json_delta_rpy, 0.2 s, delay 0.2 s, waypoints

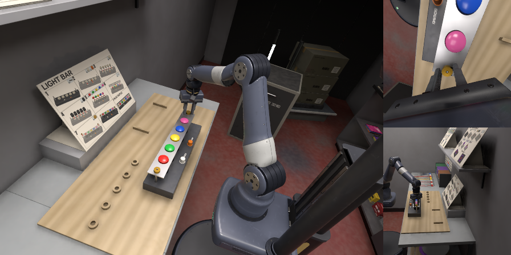R 434 -354 140, -1 0 -100, 84 54 0, 31. Base. Camera 266 551 795, 11 -77 -63, -94 -28 17

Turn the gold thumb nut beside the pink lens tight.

{"arm": {"position": {"x": 0.5, "y": -0.3, "z": 0.3}, "rotation": {"roll": 0.1, "pitch": 0.0, "yaw": 2.3}, "grip": 0.00}, "base": {"forward": 0.3, "left": 0.8, "turn_left": 0.0}}
